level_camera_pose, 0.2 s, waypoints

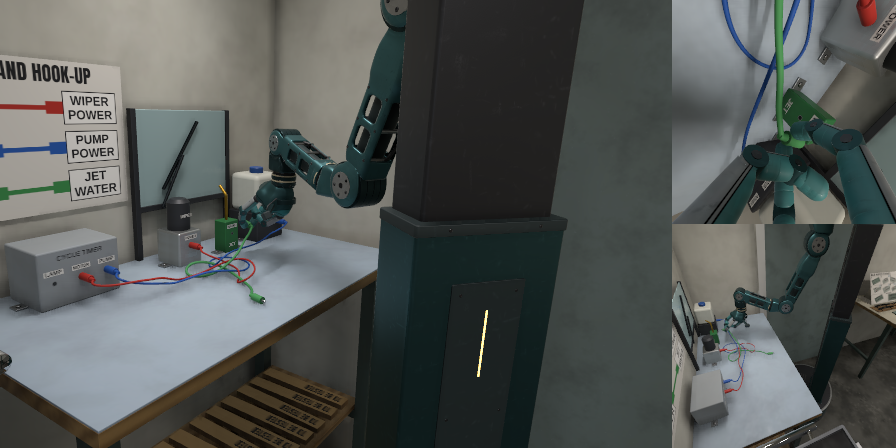R -203 310 1188, -58 73 36, -62 -68 39, 22, tips 0 29 106, 14 8 151, -11 6 149. Base. Camera 391, 1 24 97, 100 -5 0
R449577547442573536438432539022t500500500i500500500m500500500 B500500500

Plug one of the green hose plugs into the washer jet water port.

R449577547442573536438432539007i483490489m514492491
